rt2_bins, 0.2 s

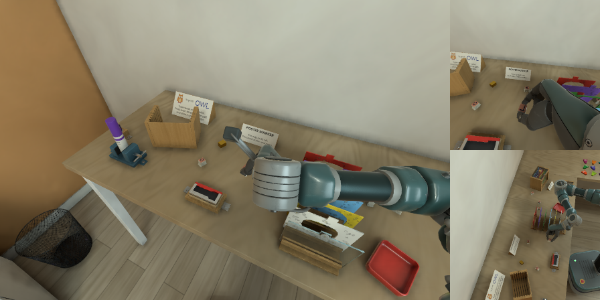R 474 -37 933, 33 40 -85, 81 -59 4, 6, tips 16 32 124, 16 63 125, 6 45 63, -10 43 56, -22 42 51. Base. Camera 134 2 1335, 71 4 -70, 6 -100 0

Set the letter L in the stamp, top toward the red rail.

0 117 158 108 125 125 148 255 128 128 128 128 128 128 128 128 128 128 128 128 128 128 128 128 128 128
